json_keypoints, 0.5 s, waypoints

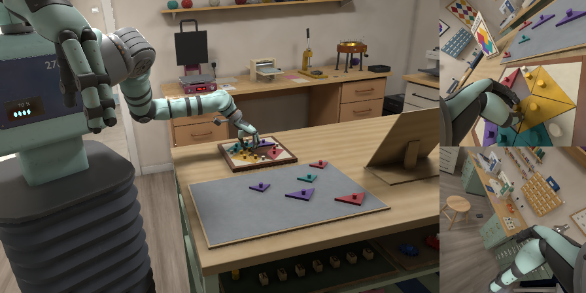R 502 -43 442, 0 0 -100, 100 0 0, 81, tips 13 -10 103, 18 89 104, 3 90 105. L 3 650 31, 0 1 -100, -83 -56 0, 16, tips 12 -25 104, 20 -54 105, 5 -54 105. Base. Camera 829 -135 522, -73 57 -39, 64 77 -6
{"right": {"points": [502.9, -42.7, 562.5, 452.1, -43.2, 442.7, 552.7, -43.3, 442.3], "thumb": [12.6, -10.3, 103.3], "index": [17.8, 89.0, 104.3], "middle": [3.4, 89.6, 105.3]}, "left": {"points": [3.0, 649.1, 151.2, -12.3, 639.6, 31.2, 17.9, 659.9, 31.2], "thumb": [11.8, -24.9, 104.3], "index": [20.1, -54.1, 105.4], "middle": [5.1, -53.6, 105.4]}, "base": [0.0, 0.0, 0.000]}

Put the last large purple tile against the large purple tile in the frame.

{"right": {"points": [502.9, -42.8, 562.5, 452.0, -43.3, 442.8, 552.6, -43.3, 442.3]}, "left": {"points": [2.6, 649.2, 167.5, -13.0, 639.5, 47.5, 17.8, 660.3, 47.5], "thumb": [13.4, -24.3, 104.3], "index": [20.1, -53.3, 105.4], "middle": [5.0, -54.2, 105.4]}}
